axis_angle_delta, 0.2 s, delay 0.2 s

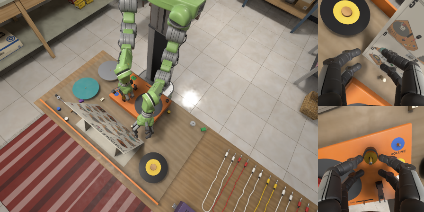R 518 156 105, 1 0 -100, -23 -97 0, 32, tips 18 -24 146, 18 24 147, -18 23 146, -18 -24 146. L 661 411 133, 47 17 -87, 60 -78 17, 42, tips 18 29 146, 18 -29 146, -18 -30 147, -18 30 147. Base. Camera 876 588 1114, -39 -20 -90, -61 78 10

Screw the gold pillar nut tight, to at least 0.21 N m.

right position: 0.3 -1.4 0.0; rotation: -0.01 0.00 1.00 47.3; gripper: 3.2; index: 0.0 0.0 0.0; middle: 0.0 0.0 0.0; ring: 0.0 0.0 0.0
left position: 0.0 0.0 0.0; gripper: 4.2; thumb: 0.0 0.0 0.0; index: 0.0 0.0 0.0; middle: 0.0 -0.1 0.0; ring: 0.0 0.0 0.0
base: 0.0 0.0 0.0
